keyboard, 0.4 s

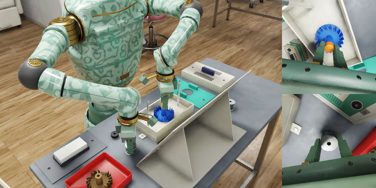R -56 705 669, 1 100 0, -1 0 -100, 39. L 75 645 831, 0 100 0, -8 0 100, 21. Base. Camera 1536, -2 58 81, 100 3 0

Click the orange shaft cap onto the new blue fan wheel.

R> x10 L> f4 x21
